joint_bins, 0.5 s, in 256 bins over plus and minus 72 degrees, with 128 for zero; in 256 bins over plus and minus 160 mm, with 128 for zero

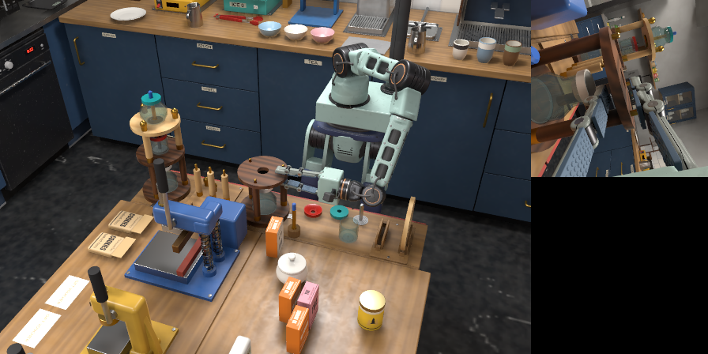R joints -45 70 -30 90 -49 81 56, 513 -78 157, 2 -100 1, 0 1 100, 30. Torso joints 422. Base. Camera 1775 402 1172, -74 -31 -60, -37 93 -3

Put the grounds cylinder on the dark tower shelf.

131 96 147 129 145 114 106 130 128 128 128 128
